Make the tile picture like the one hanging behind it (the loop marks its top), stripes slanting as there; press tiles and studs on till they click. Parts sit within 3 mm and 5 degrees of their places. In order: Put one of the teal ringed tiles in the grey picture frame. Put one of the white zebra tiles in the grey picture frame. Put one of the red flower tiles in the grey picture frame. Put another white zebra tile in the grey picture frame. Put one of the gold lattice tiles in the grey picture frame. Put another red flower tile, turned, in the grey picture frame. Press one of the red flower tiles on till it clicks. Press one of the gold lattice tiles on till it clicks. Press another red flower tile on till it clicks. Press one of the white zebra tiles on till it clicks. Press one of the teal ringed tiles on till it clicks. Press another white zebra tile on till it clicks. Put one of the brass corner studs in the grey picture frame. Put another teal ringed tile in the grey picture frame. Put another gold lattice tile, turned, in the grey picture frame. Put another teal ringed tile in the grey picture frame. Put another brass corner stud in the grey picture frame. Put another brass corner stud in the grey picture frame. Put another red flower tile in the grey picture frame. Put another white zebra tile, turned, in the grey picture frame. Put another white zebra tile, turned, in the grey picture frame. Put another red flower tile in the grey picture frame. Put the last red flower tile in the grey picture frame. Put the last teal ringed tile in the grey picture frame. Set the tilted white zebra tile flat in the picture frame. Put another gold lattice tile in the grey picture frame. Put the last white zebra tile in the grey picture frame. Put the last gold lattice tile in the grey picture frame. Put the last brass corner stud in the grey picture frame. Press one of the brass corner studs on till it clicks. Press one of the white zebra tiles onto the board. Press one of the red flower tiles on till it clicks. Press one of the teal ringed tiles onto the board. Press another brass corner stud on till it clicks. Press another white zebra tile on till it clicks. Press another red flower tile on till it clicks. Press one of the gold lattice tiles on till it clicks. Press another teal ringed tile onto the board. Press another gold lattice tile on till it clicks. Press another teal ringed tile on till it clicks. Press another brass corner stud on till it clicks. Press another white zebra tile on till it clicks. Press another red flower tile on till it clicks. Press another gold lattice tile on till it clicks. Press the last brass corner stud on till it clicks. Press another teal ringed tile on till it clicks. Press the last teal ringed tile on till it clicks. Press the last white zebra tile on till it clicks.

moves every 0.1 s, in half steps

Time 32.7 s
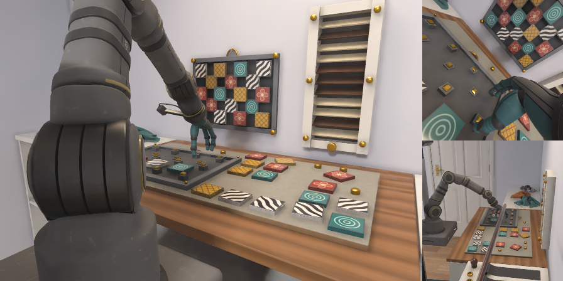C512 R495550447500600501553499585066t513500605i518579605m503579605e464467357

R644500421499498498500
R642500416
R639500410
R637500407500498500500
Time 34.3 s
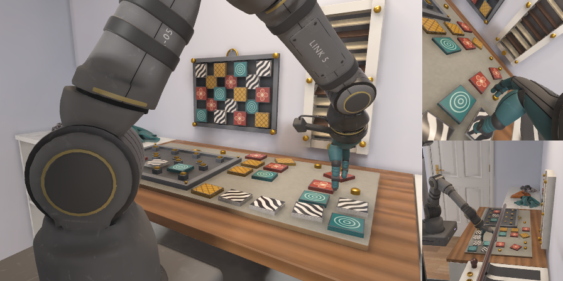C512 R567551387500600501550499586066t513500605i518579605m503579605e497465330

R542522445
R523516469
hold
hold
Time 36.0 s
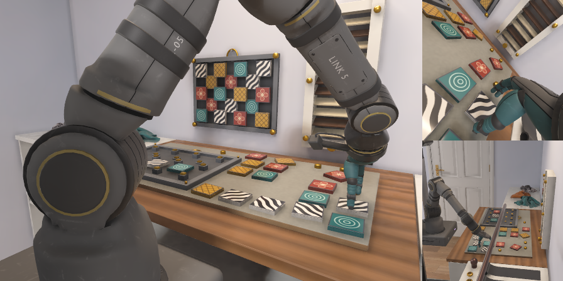C512 R571558381500600501550499587066t513500605i518579605m503579605e502468328

R500534500t500504500i500494500m500495500
Rt500504500i500494500m500495500
R501510502t500504500i500494500m500495500
Rt500504500i500494500m500495500
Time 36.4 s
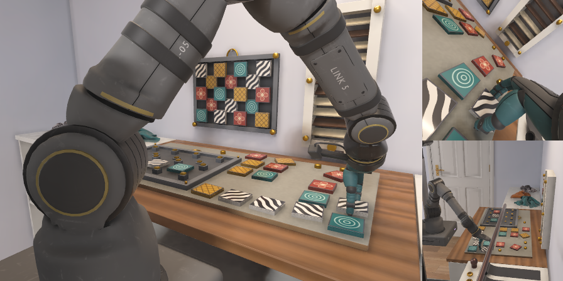C512 R571562381500600501550499587056t513504605i518571605m503573605e504469327

R500502500t500504500i500494500m500495500
Rt499500500i500499500m500495500
Ri500501500m500495500
Rm500495500
Rt500503500i500498500m500499500
Rt501509500i500494500m500498500
Rt501514499i499491499m500496499
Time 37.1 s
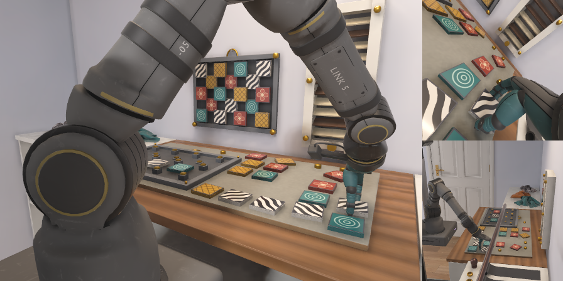C512 R571562381501600501550499587053t513504605i518569605m503570605e504469327

Rt501515499i499491499m500495499
Rt501515499i499490499m500494499
Ri500490499
R501496502
R499474503
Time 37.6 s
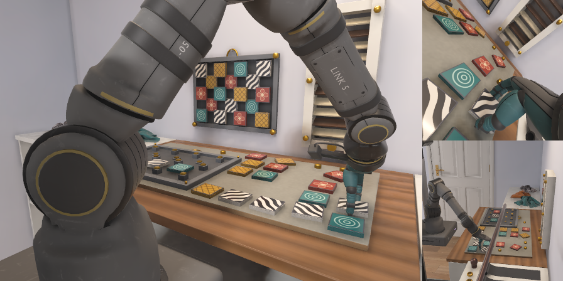C512 R571562381500600501550499587052t513505604i518569605m503569605e504469327

R494450507
R470430530500502500500
R443428558
R416446584
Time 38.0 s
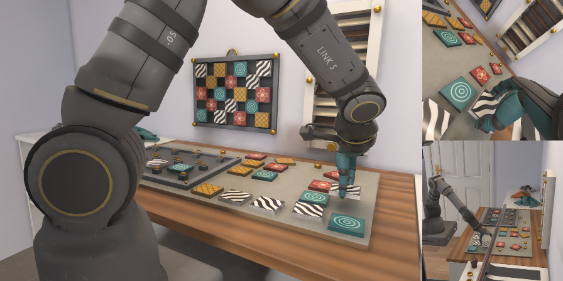C512 R566553386500600501550499586051t513505604i518569605m503569605e499466329

R399468600500502500500
R390486609500502500500
R385496614
R384498614500502500500
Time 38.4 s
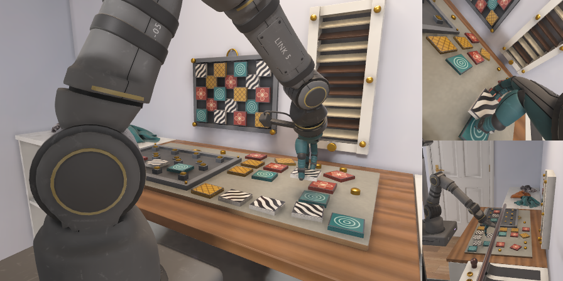C512 R550550402501600500551499586051t513505604i518569605m503569605e490462333

R384500614
R384500614
R384500614502502499500
R382500615
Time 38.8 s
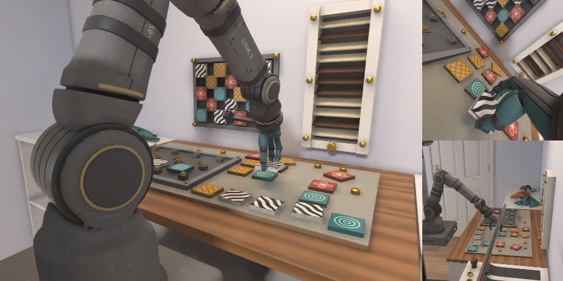C512 R533550418501600500552500585051t513505604i518569605m503569605e483462340

R382500615503504501500
R380500616
R380500616t500515499
R380500616500502500500
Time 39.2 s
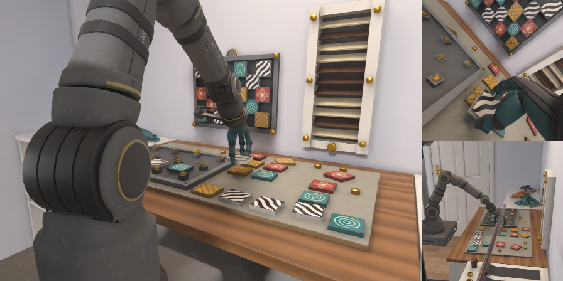C512 R516551435500600501553499585051t513505604i518569605m503569605e476464349

R382500615
R382500615500502500500
R385500612502502499500
R398500599
